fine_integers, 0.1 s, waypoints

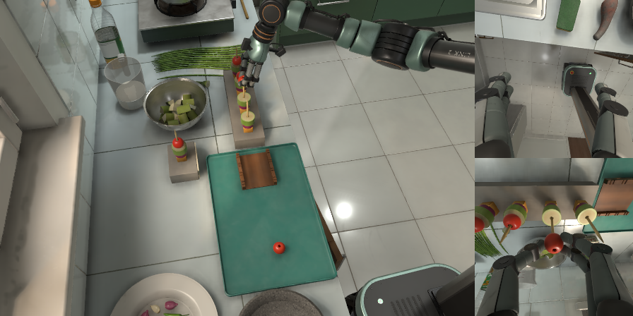R 546 -679 187, 37 3 -93, 3 100 5, 20, tips 0 -20 145, 12 17 146, -12 16 147. L 411 361 278, 0 0 -100, 0 -100 0, 126, tips 0 75 145, 12 -74 147, -12 -74 147. Base. Camera 734 153 1014, -10 -56 -82, -97 23 -3
54617,-67922,18667,579,27661,554,2014,0,-2049,14514,1151,1745,14641,-1152,1605,14671,41138,36135,27805,-31410,3,31,12610,0,7515,14544,1151,-7408,14653,-1152,-7408,14653,0,0,0

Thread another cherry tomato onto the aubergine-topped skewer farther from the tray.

54522,-67834,16141,583,27579,571,635,0,-1513,14341,1152,1331,14534,-1151,1137,14540,41130,36170,27791,-31415,3,16,12610,0,7516,14543,1152,-7410,14652,-1152,-7410,14652,-15,-72,-1
